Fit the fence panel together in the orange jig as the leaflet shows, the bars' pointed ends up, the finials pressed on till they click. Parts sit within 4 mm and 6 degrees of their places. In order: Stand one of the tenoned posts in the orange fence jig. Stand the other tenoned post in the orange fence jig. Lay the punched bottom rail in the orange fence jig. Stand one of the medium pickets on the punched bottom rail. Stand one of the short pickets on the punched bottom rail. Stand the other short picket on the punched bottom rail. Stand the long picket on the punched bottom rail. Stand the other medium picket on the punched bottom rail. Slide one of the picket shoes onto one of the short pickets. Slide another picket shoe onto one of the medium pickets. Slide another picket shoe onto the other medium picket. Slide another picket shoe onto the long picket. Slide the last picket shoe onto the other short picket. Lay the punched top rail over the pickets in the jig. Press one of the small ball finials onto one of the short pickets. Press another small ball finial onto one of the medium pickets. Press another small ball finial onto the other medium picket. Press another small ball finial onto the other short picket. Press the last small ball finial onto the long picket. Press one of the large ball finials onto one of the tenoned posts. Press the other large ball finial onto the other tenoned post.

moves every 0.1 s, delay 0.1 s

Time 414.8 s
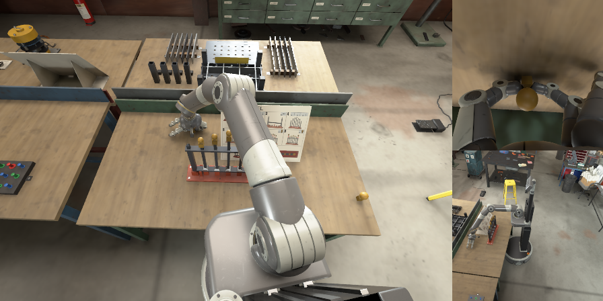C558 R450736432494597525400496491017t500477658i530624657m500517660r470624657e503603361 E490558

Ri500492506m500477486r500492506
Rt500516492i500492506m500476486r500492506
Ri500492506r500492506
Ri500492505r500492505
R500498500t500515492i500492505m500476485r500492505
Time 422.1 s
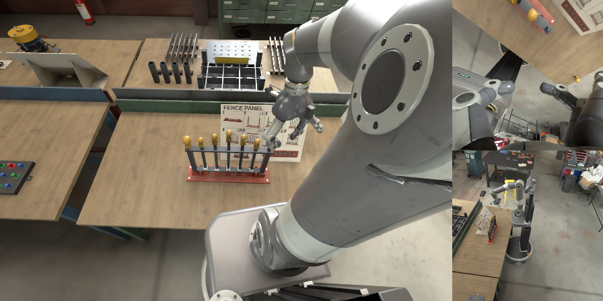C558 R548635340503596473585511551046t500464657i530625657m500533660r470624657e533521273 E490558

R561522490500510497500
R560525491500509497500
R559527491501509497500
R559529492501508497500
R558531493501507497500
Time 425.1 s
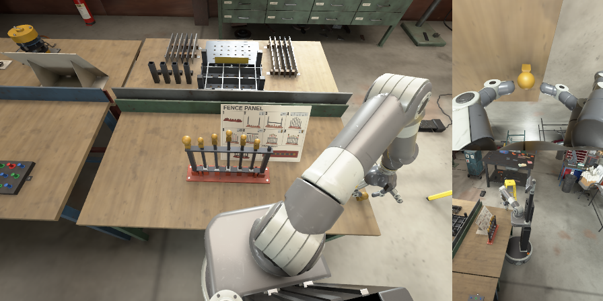C558 R657728329502596474600497496046t500464657i530625657m500533660r470624657e594585335 E490558

R500519500
R501514500501500499500
R500508500
hold
hold
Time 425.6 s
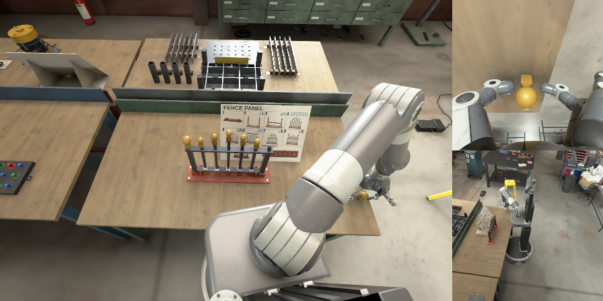C558 R657737329502597474600497495046t500464657i530625657m500533660r470624657e596591336 E490558

hold
Rt500503500m500495500
hold
Rm500495500
Rt500506500m500495500
Rm500495500
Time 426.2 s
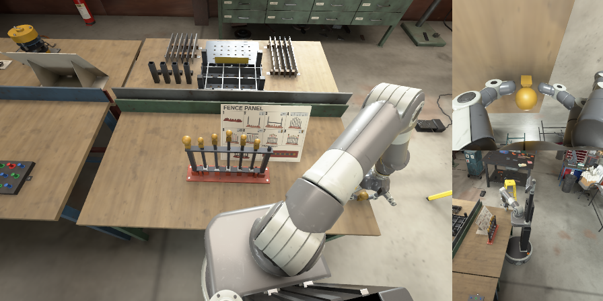C558 R657736329502597475600496495039t500467657i530625657m500529660r470624657e596591336 E490558

Rm500495500
Rt500504500m500495500
Rm500495500
Rt500503500m500495500
Rt500504500m500495500
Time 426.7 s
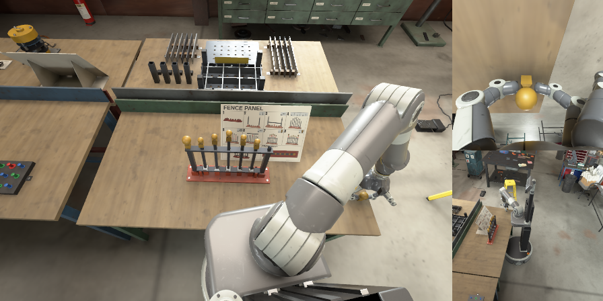C558 R657736329502597475600496495026t500473658i530625657m500522660r470624657e596591336 E490558

Rt500504500m500495500
Rt500504500m500495500
Rt500504500m500495500
Rt500502498i500499501m500495497r500499501
Rt500508495i500494505m500487492r500495504
Rt500513492i500493506m500478486r500493506
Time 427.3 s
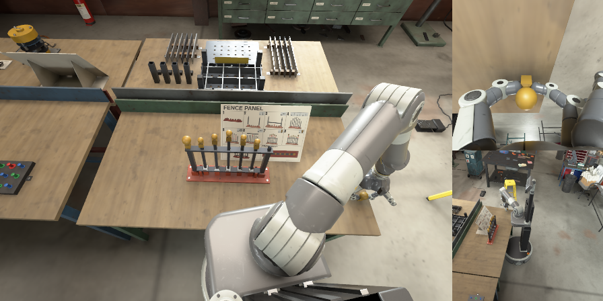C558 R657736329502597475600496495016t500477659i530625657m500516661r470624657e596591336 E490558

Rt500515492i500492506m500477485r500493506
Rt500516492i500492506m500476486r500492506
Ri500492506r500492506
Ri500492505r500492506
Ri500492505m500476485r500492505
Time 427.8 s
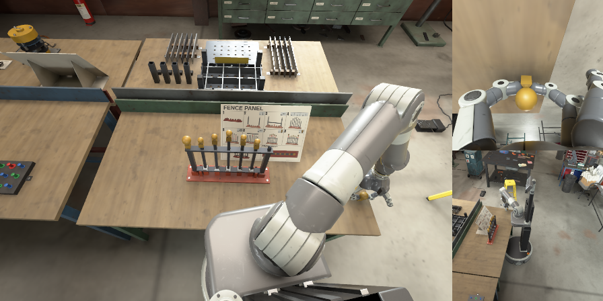C558 R657737329502597475600497495013t500478657i530614666m500515659r470614666e596591336 E490558

R500495500i500492505r500493505
R500488499i500492505r500496502
R498482500501504500500i500492505r500496502
R495479501502509499500i500491504r500501499
R486474504503514498500
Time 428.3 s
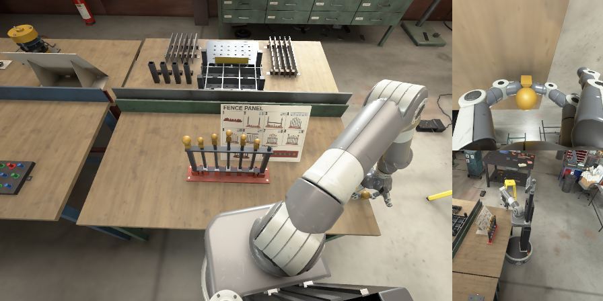C558 R657732329502597475600496493013t500478657i530602673m500515660r470603673e595588335 E490558

R470469508504519499500
R458466512505520499500e474459498
R451467513504519499500e469459498
R447469514503518500500
R446469515503518501500
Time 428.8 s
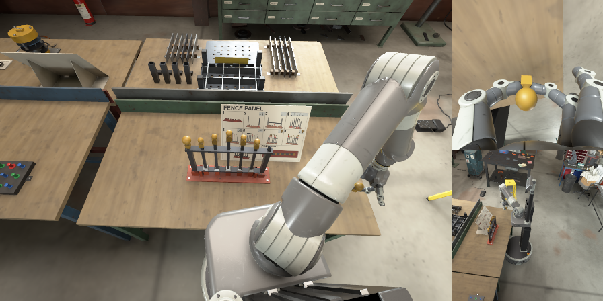C558 R640716334498599483592495461013t500478657i530595676m500515660r470603673e583569334 E490558

R447469515503518501500
R447469514502518502500
R446469515502518502500
R446469515502518503500
R446469514501518503500
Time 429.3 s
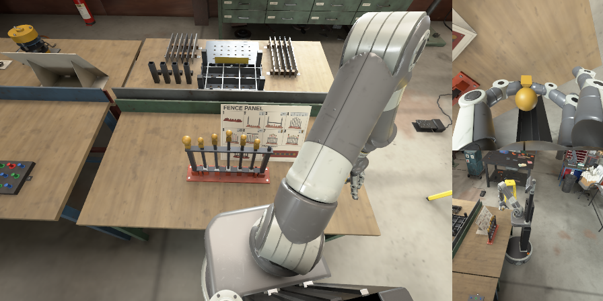C558 R611699342493599490573498432013t500478657i530595676m500515660r470603673e561550331 E490558

R447469514500518503500
R447469514500518504500
R447470514499519504500
R447469514499519504500
R446469514498519505500
